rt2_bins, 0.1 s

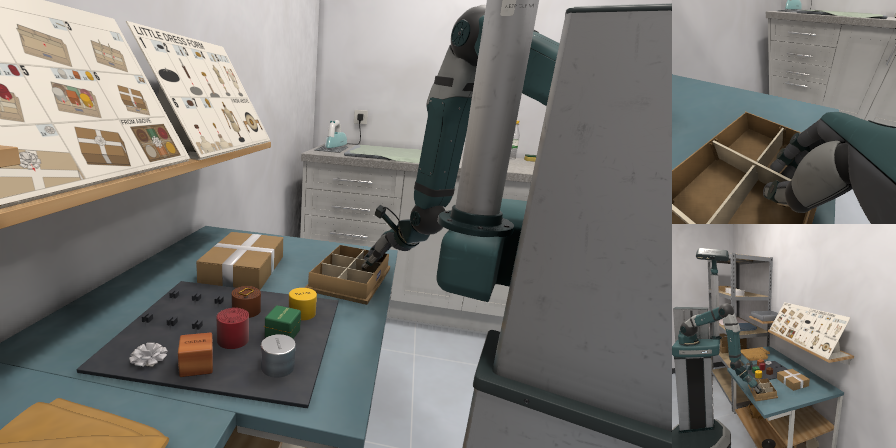R 336 464 35, -21 55 -81, 96 25 -8, 11, tips 15 34 125, 21 58 124, 4 60 126. Base. Camera -577 110 439, 86 42 -30, 46 -89 6

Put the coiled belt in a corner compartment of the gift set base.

0 128 128 129 128 128 128 226 128 128 128 128 128 128 128 128 128 128 128 128
